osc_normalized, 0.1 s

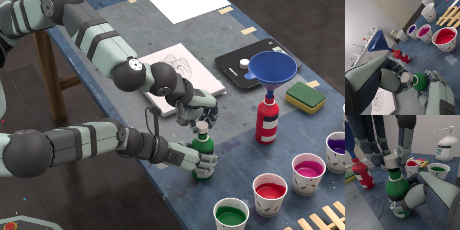R 631 133 81, 35 74 -58, 90 -43 0, 53, tips 13 5 104, 17 73 106, 4 68 106, -10 66 102. L 630 134 170, 0 0 -100, -68 -74 0, 22, tips 12 -20 104, 18 -54 105, 3 -54 105, -10 -49 102. Camera 849 -787 1104, -22 69 -69, 96 27 -3

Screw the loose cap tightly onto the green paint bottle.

[0.000, 0.005, -0.008, 0.000, 0.000, 0.000, -0.23, 0.000, 0.000, 0.000, 0.000, -0.006, 0.000, 0.000, 0.030, -0.006, 0.000, 0.000, 0.000, 0.000, 0.000, 0.000, 0.000, 0.000, 0.000, 0.83, 0.000, 0.000, 0.000, 0.000, 0.000, 0.000, 0.000, 0.000, 0.000, 0.000, 0.000, 0.000]
